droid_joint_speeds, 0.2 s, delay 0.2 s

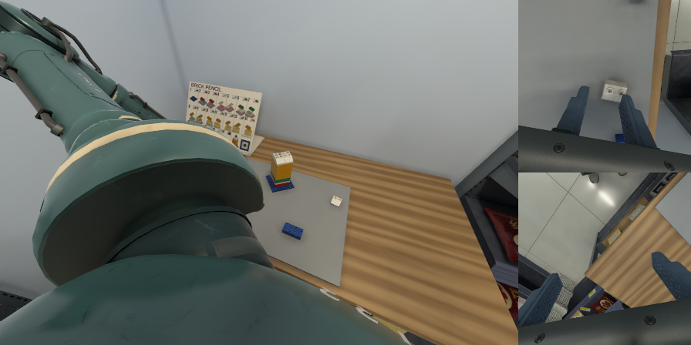R joints 112 35 -80 113 -63 103 -97, 346 -102 388, 0 0 -100, 0 100 0, 110. L joints 45 123 -101 123 83 -36 110, 113 515 69, 0 0 -100, -95 -32 0, 38. Torso joints 501. Base. Head 60 43. Camera 70 72 574, 36 63 -69, 87 -50 0

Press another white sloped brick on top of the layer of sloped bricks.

[0.00, 0.00, 0.00, 0.01, 0.00, 0.00, 0.00, 0.00, -0.01, -0.05, -0.05, -0.01, -0.13, 0.03, 0.14, 0.65, 0.000, 0.000, 0.000, 0.00, 0.00, 0.00]
